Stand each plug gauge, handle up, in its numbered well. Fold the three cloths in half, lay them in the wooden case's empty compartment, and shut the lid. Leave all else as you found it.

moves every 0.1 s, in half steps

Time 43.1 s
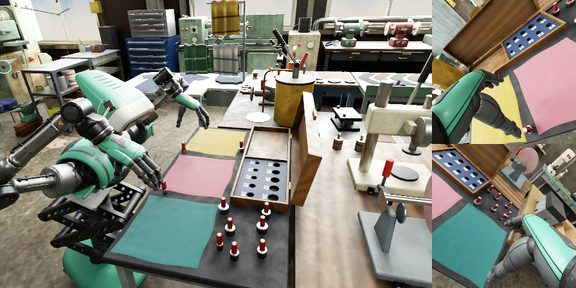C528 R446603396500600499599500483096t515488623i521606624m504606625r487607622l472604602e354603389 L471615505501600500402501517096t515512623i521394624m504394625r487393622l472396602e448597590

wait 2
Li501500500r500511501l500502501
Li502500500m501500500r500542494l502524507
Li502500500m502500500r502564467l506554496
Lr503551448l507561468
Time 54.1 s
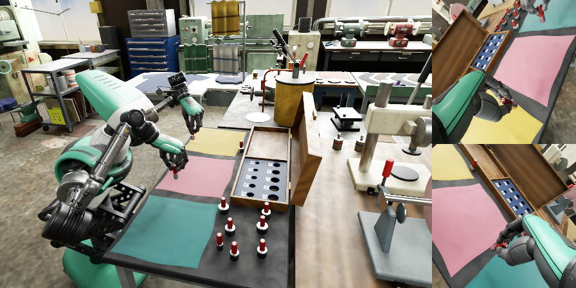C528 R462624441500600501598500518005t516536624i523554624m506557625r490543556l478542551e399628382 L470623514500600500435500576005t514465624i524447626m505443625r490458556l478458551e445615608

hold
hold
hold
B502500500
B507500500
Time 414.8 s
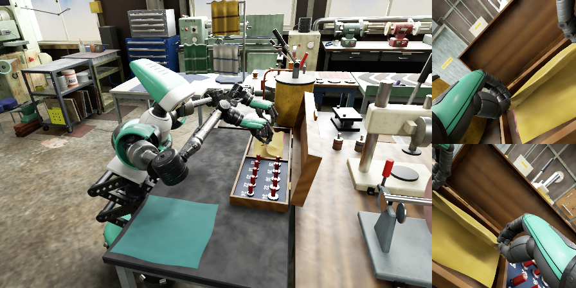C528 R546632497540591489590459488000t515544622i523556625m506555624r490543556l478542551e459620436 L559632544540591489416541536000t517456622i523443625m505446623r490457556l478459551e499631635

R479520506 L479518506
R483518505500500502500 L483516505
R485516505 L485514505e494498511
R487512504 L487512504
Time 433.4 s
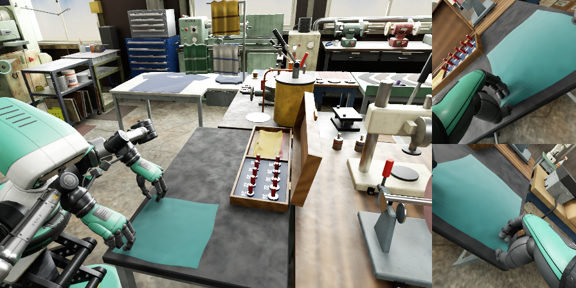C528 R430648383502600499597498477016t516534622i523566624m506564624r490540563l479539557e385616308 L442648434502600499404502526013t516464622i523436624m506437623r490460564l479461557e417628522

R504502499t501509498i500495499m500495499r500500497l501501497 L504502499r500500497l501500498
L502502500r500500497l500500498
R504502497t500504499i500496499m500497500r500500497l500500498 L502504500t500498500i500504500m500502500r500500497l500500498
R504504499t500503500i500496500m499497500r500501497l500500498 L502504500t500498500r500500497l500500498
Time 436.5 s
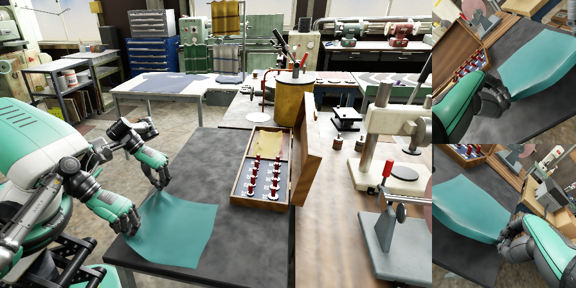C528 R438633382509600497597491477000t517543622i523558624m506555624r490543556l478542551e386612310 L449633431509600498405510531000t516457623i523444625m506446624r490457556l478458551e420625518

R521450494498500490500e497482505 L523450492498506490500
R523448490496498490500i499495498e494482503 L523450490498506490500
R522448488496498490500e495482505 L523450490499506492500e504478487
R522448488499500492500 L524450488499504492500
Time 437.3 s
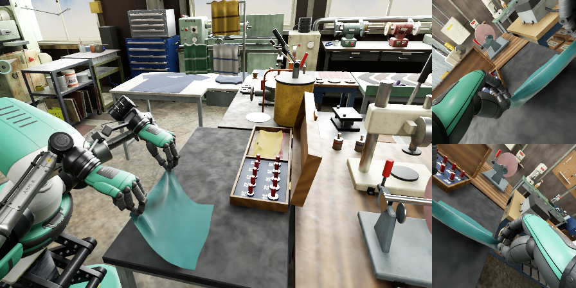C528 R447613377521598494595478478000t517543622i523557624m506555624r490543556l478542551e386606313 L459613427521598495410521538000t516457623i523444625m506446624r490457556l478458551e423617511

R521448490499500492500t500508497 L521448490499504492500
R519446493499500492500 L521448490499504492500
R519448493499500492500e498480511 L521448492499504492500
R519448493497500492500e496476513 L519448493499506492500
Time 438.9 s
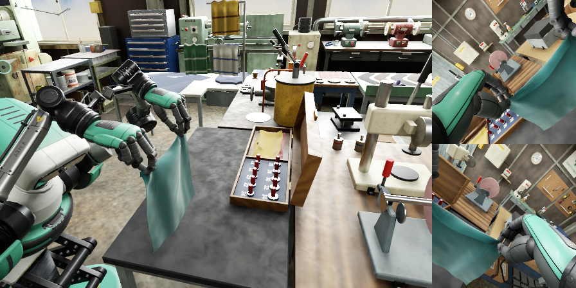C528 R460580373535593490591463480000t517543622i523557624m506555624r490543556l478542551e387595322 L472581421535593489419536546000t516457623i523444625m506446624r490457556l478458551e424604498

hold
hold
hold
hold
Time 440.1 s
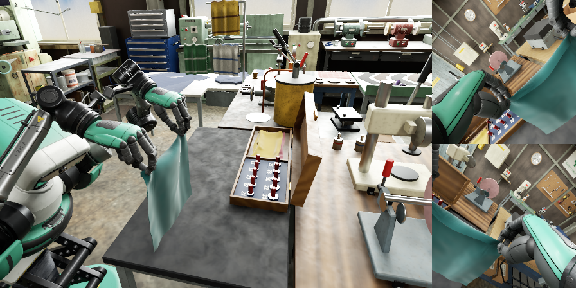C528 R460580373536593490591463480000t517543622i523557624m506555624r490543556l478542551e387595322 L472580421535593489419536546000t516457623i523444625m506446624r490457556l478458551e424604498

hold
hold
hold
hold
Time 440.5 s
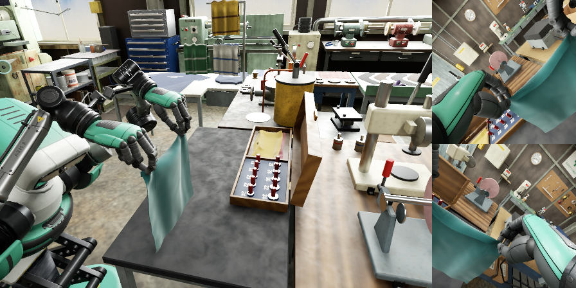C528 R460580373536593490591463480000t517543622i523557624m506555624r490543556l478542551e387595322 L472580421535593489419536546000t516457623i523444625m506446624r490457556l478458551e424604498

hold
hold
hold
hold
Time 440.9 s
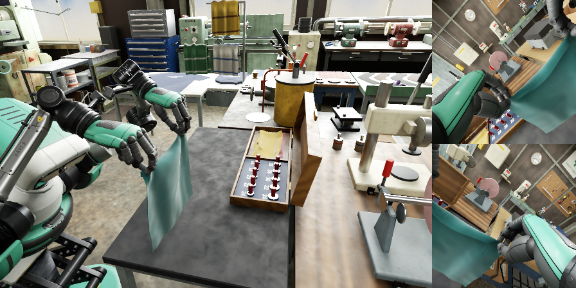C528 R460580373536593490591463480000t517543622i523557624m506555624r490543556l478542551e387595322 L472580421535593489419536546000t516457623i523444625m506446624r490457556l478458551e424604498

hold
hold
hold
hold
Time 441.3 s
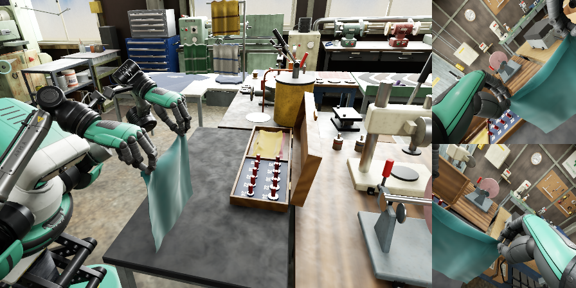C528 R460580373536593490591463480000t517543622i523557624m506555624r490543556l478542551e387595322 L472580421535593489419536546000t516457623i523444625m506446624r490457556l478458551e424604498

hold
hold
hold
hold
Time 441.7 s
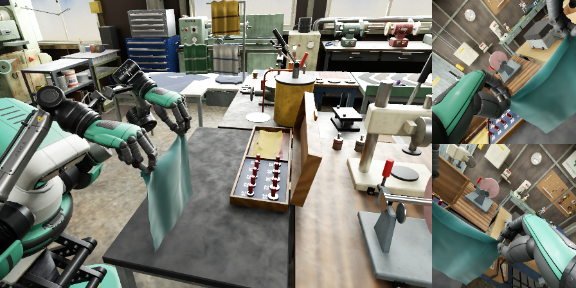C528 R460580373536593490591463480000t517543622i523557624m506555624r490543556l478542551e387595322 L472580421535593489419536546000t516457623i523444625m506446624r490457556l478458551e424604498

hold
hold
hold
hold
hold
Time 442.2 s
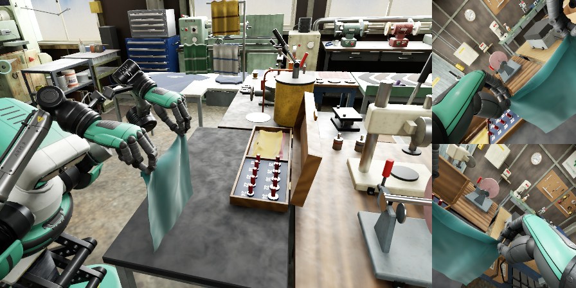C528 R460580373536593490591463480000t517543622i523557624m506555624r490543556l478542551e387595322 L472580421535593489419536546000t516457623i523444625m506446624r490457556l478458551e424604498

B501504500
B504510500
B507517500
B509524500
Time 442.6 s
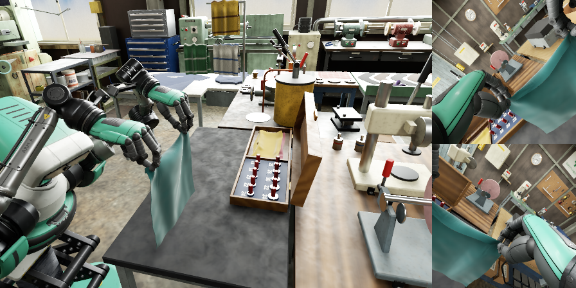C528 R462580377536593491591463480000t517543622i523557624m506555624r490543556l478542551e389595326 L474580425536593489419536546000t516457623i523444625m506446624r490457556l478458551e426604502

R503500504498500500500 B511532500
B514538500
B516544500
B518549500
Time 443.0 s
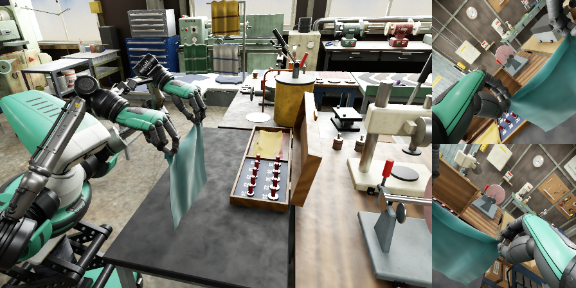C528 R471580393536593490591463480000t517543622i523557624m506555624r490543556l478542551e397595340 L483580441535593489419536546000t516457623i523444625m506446624r490457556l478458551e434604516

B520554500
B522557500
B523561500
B524564500
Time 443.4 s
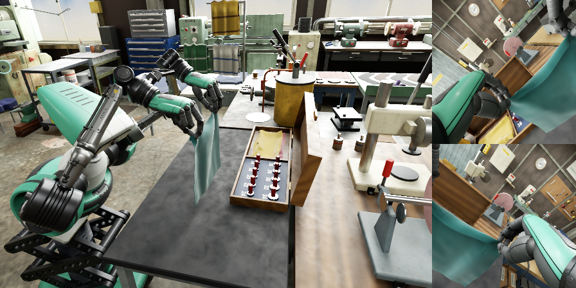C528 R485580416536593490591463480000t517543622i523557624m506555624r490543556l478542551e410595363 L497580465535593489419536546000t516457623i523444625m506446624r490457556l478458551e447604539

B525567500
B525568500
B525569500
B525568500
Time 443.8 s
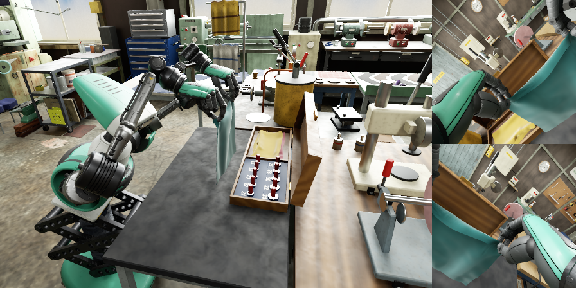C528 R500580444536593490591463480000t517543622i523557624m506555624r490543556l478542551e426595390 L512580492535593489419536546000t516457623i523444625m506446624r490457556l478458551e462604566

B525567500
B525565500
B524562500
B522559501
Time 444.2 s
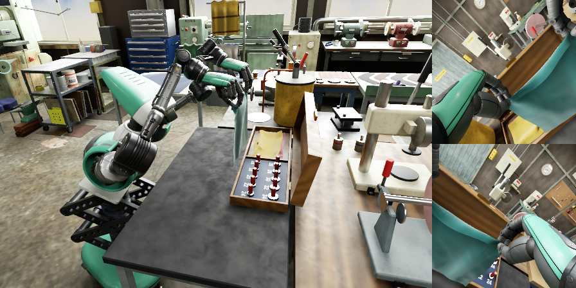C528 R515580469535593490591463480000t517543622i523557624m506555624r490543556l478542551e441595416 L527581518535593489419536546000t516457623i523444625m506446624r490457556l478458551e477604592

B520555501
B519551500
B517545500
B515540500
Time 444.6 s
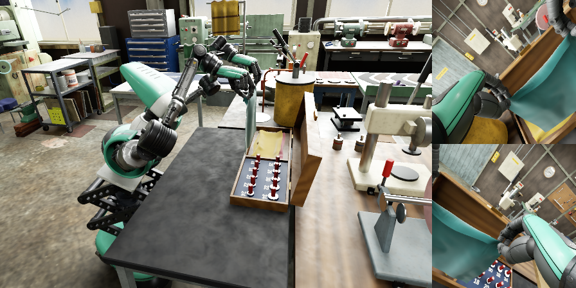C528 R525580487536593490591463480000t517543622i523557624m506555624r490543556l478542551e452595436 L537581536535593489419536546000t516457623i523444625m506446624r490457556l478458551e489604612

B512533500
B510527500
B507520500
B505513500
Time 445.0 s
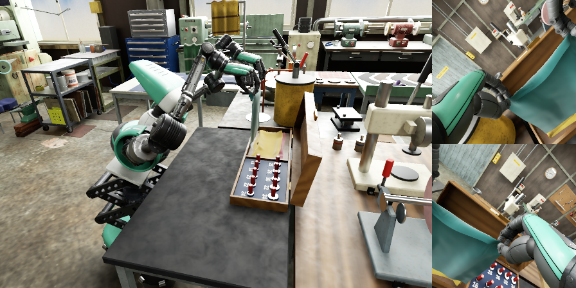C528 R532580499535593490591463480000t517543622i523557624m506555624r490543556l478542551e459595448 L544581548535593489419536546000t516457623i523444625m506446624r490457556l478458551e495604624

hold
hold
hold
hold
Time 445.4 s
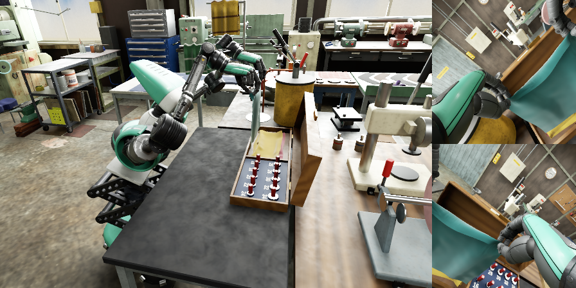C528 R532580499536593490591463480000t517543622i523557624m506555624r490543556l478542551e459595449 L544580547535593489419536546000t516457623i523444625m506446624r490457556l478458551e496604625

hold
hold
hold
hold
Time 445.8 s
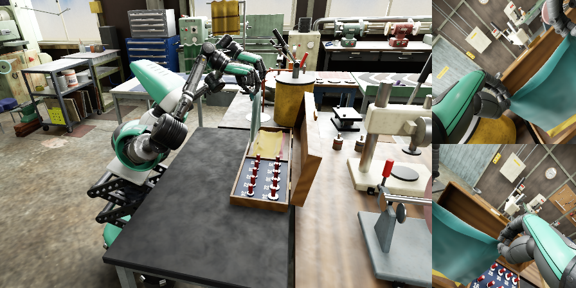C528 R532580499536593490591463480000t517543622i523557624m506555624r490543556l478542551e460595449 L544581548535593489419536546000t516457623i523444625m506446624r490457556l478458551e496604625

hold
hold
hold
hold
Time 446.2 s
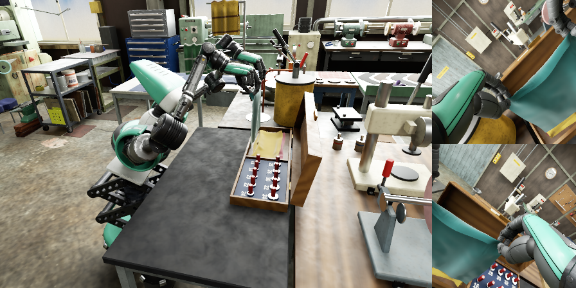C528 R532580499536593490591463480000t517543622i523557624m506555624r490543556l478542551e460595449 L544580548535593489419536546000t516457623i523444625m506446624r490457556l478458551e496604625

hold
hold
hold
hold
hold
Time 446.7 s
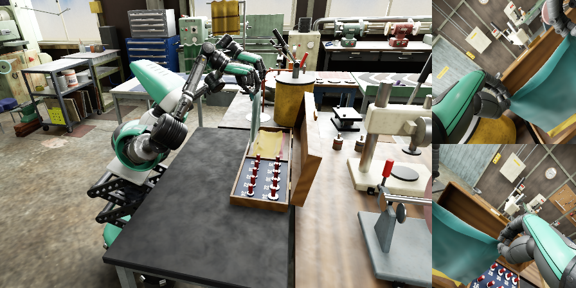C528 R532580499536593490591463480000t517543622i523557624m506555624r490543556l478542551e460595449 L544580548535593489419536546000t516457623i523444625m506446624r490457556l478458551e496604625

hold
hold
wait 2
R500504500 L500502500500498500500
R500508502500498500500 L500506502
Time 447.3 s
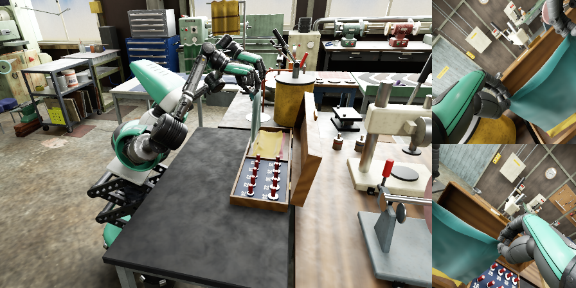C528 R532580499536593490591463480000t517543622i523557624m506555624r490543556l478542551e460595449 L544581548535593489419536546000t516457623i523444625m506446624r490457556l478458551e496604625

R500514502498496502500 L500512502498494502500
R502518502498494502500 L502514502498492502500
R504520501498494502500 L505518503499490504500
R506524501499494504500 L506520501499490504500
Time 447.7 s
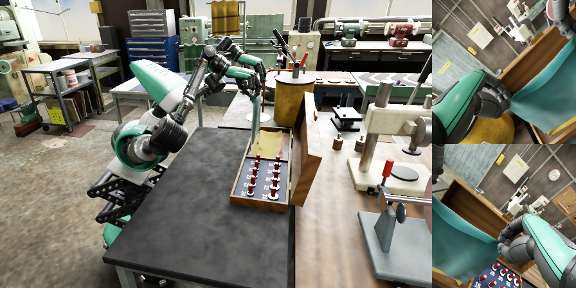C528 R533584499535593490592464484000t517543622i523557624m506555624r490543556l478542551e460597447 L545584548534593490416535541000t516457623i523444625m506446624r490457556l478458551e496605625

R510526500501496504500 L510524498499492504500
R516526497501496504500 L514524498499494504500
R521524494 L521524494
R527524493500500502500 L527526493500500502500
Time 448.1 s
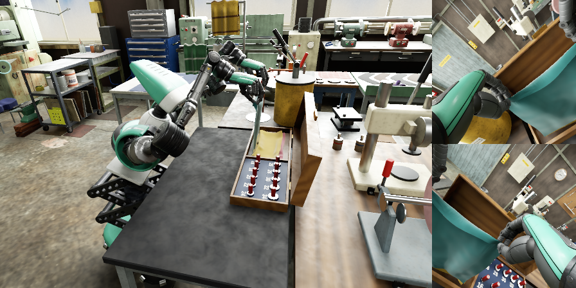C528 R536590499532594491593467487000t517543622i523557624m506555624r490543556l478542551e461600446 L548589548532594491413533537000t516457623i523444625m506446624r490457556l478458551e497607625

R529526491 L531528491
R531528491 L531526491
R533526491 L531524491500500498500
R533524491500500498500e503512495 L533524491
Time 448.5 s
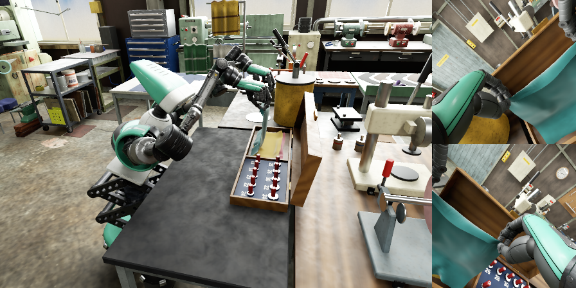C528 R543596497532594491594467486000t517543622i523557624m506555624r490543556l478542551e463603446 L555595546531594491413532537000t516457623i523444625m506446624r490457556l478458551e499610624

R533524491e501512494 L533526492500500498500
R533524491500500498500e504510497 L533526492
R533526491 L533526491500500498500
R531526491500500498500 L531526491499500496500
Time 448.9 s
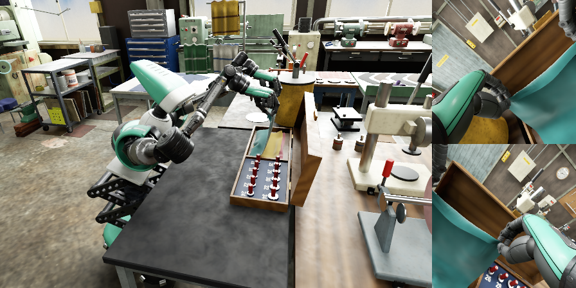C528 R550601495532594491593467486000t517543622i523557624m506555624r490543556l478542551e464606445 L562600544532594491413533537000t516457623i523444625m506446624r490457556l478458551e501613622

R529526491499500496500 L529528491499500496500e504512499
R527528493499500494500 L529528493499500494500e504510499
R525528494499500494500 L529528493497500494500e504514501
R527532493499500494500 L527530491497500494500
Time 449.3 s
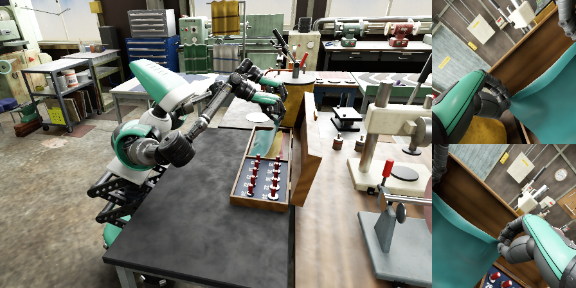C528 R556607493535593490592464487000t517543622i523557624m506555624r490543556l478542551e465609444 L569606542535593490415537537000t516457623i523444625m506446624r490457556l478458551e501616622

R529532491499500492500 L529532493499500494500
R525530492499500492500 L527530491499500492500
R523528492497500494500 L525528492
R523528494497500494500 L523528494497500494500
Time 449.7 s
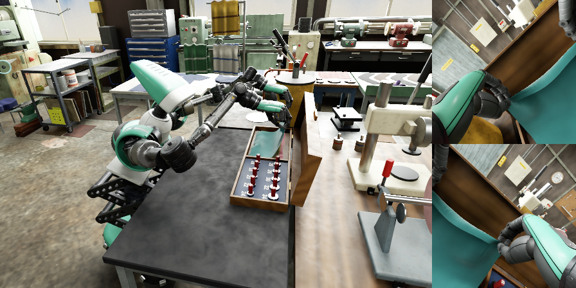C528 R563614491540591489590459487000t517543622i523557624m506555624r490543556l478542551e466613443 L575613540539591489416540536000t516457623i523444625m506446624r490457556l478458551e503620622

R521528494499500494500 L523528494497500492500
R519526495499500494500 L521526494499500492500
R517522495499500494500 L517522495499500494500
R513518496499500494500 L513520496499500496500
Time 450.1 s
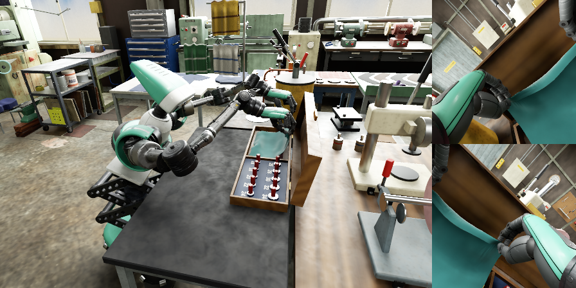C528 R567620490543589488589455488000t517543622i523557624m506555624r490543556l478542551e467616443 L580619538543589488418545536000t516457623i523444625m506446624r490457556l478458551e503624622

R512518496 L512518498499500496500
R512516496499500496500 L512514496499500496500
R510512498499500496500 L510512498499500496500
R506508499 L506510497497500496500
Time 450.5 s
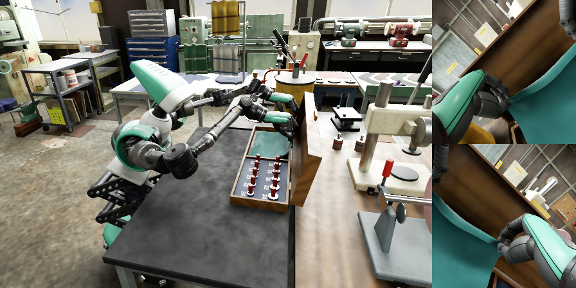C528 R570623489546588487587453488000t517543622i523557624m506555624r490543556l478542551e467619442 L583622538546588487419547536000t516457623i523444625m506446624r490457556l478458551e504626622

R504506499500500498500 L504506499
R504504499 L502504500
hold
L500500500
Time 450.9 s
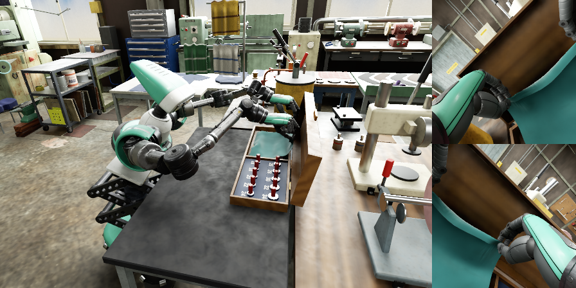C528 R571624489547588487587452488000t517543622i523557624m506555624r490543556l478542551e468619442 L583623538547587487420548535000t516457623i523444625m506446624r490457556l478458551e504627622

hold
hold
R496498501 L496498501
R492498501 L492498501
R488498502e493494495 L488498502
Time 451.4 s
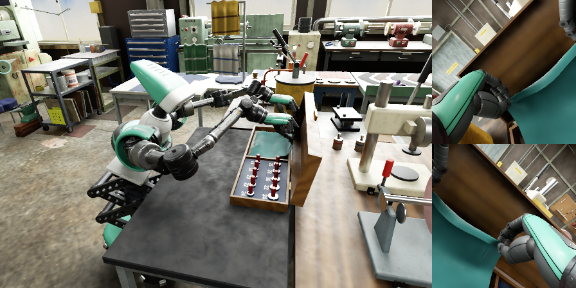C528 R570624489547588487587452488000t517543622i523557624m506555624r490543556l478542551e467619442 L583623538547587487420548535000t516457623i523444625m506446624r490457556l478458551e504627622

R484498503e491492493 L484498503
R478498504498498502500 L480498503502500502500
R474500504 L477500506
R473500507500500502500 L473500507501500504500e494494515
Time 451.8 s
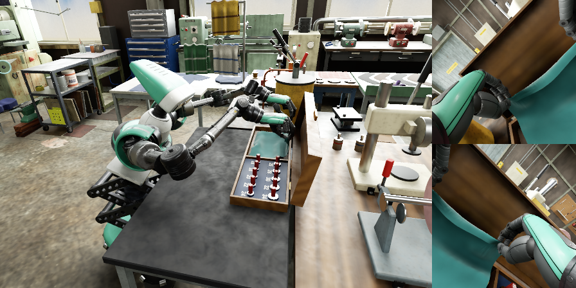C528 R566624490546588487587453489000t517543622i523557624m506555624r490543556l478542551e465618440 L579623538546588487419547536000t516457623i523444625m506446624r490457556l478458551e503627624

R469500507 L469500507e493494517
R467502508501500504500 L467500508500500502500
R465504510501500504500 L465502508501500504500
R467508509501500504500 L467508509
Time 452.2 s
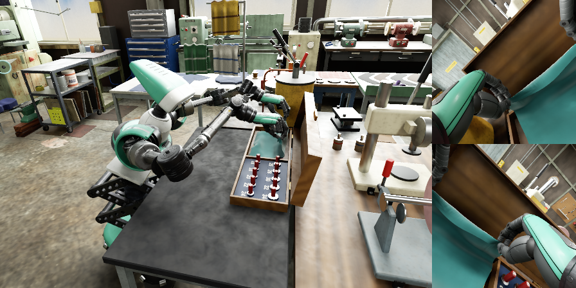C528 R559625492544589488588454488000t517543622i523557624m506555624r490543556l478542551e463618438 L572624540544589488418545536000t516457623i523444625m506446624r490457556l478458551e501627628

R469508509501500504500 L467508509501500504500
R469508509501500504500 L469508511503500504500
R469508509501500504500 L469508509503500504500
R469512507501500504500 L469512509
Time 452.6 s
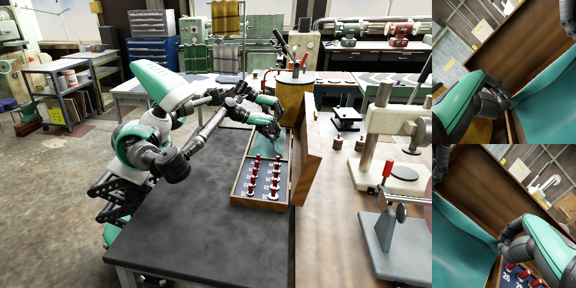C528 R553627494542590488589456488000t517543622i523557624m506555624r490543556l478542551e461619436 L565626543542590489417543536000t516457623i523444625m506446624r490457556l478458551e500628632

R469516507501500504500 L471516507501500504500
R471518509501500504500 L471518507501500504500
R473518509501500504500e491498493 L473518507501500504500e492500515
R475518506 L475518508
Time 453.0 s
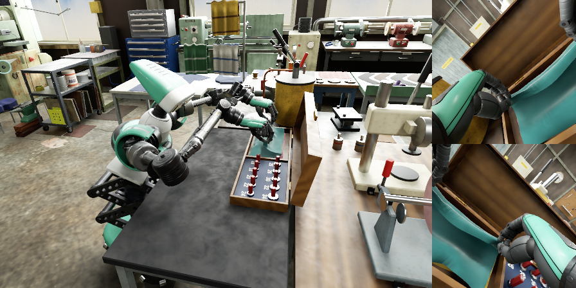C528 R547631496540591489590459488000t517543622i523557624m506555624r490543556l478542551e460619435 L559630544540591489416541536000t516457623i523444625m506446624r490457556l478458551e498629635

R479516506500500502500 L479516508500500502500
R483514505 L481514505
R485514505 L485514505
R487512504 L488512502
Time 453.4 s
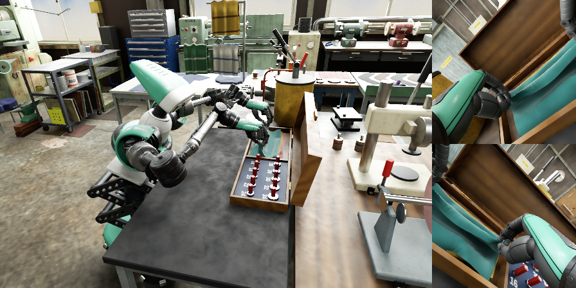C528 R542634497539591489591459488000t517543622i523557624m506555624r490543556l478542551e458620434 L555633545540591489416541536000t516457623i523444625m506446624r490457556l478458551e497630638

R490510502 L490510502
R494508501 L492508501
R496504501
L498502500
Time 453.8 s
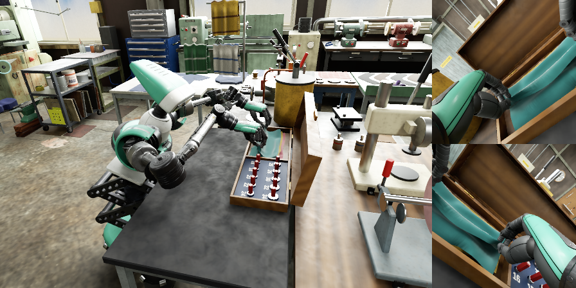C528 R541636497539591489591459488000t517543622i523557624m506555624r490543556l478542551e458621433 L554635546539591489416540536000t516457623i523444625m506446624r490457556l478458551e496631639

R498500500
hold
hold
hold
R494500503 L494498503500500502500
